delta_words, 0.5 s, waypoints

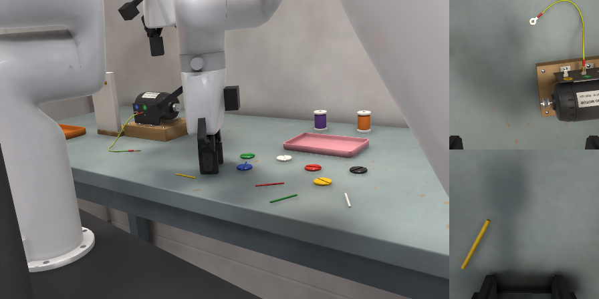R -41 225 746, 0 100 0, 14 0 99, 45. L -116 51 962, 0 100 0, -70 0 71, 89. Camera 1049, -2 28 96, 100 8 0

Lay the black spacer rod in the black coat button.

R right 137 up 31 near 39 cw 29 close 2 L right 0
